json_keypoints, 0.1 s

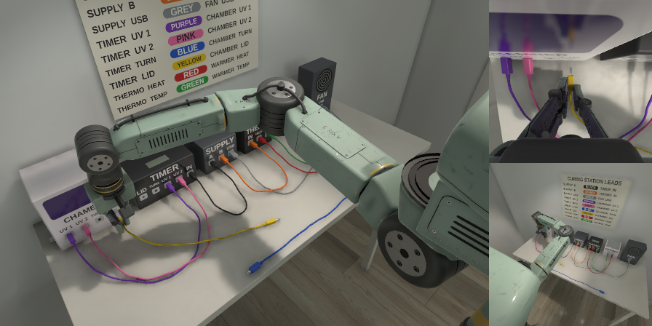R 756 307 55, 21 0 -98, 2 -100 0, 9. Base. Camera 156 394 647, 61 -48 -63, -63 -77 -3
{"arm": {"points": [731.0, 307.1, 172.6, 755.5, 321.6, 55.2, 755.9, 292.8, 55.2]}, "base": [0.0, 0.0, 0.000]}

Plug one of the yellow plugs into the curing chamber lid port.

{"arm": {"points": [739.7, 307.5, 172.7, 764.1, 317.5, 55.2, 764.5, 297.5, 55.3]}, "base": [-0.1, 0.0, 0.000]}
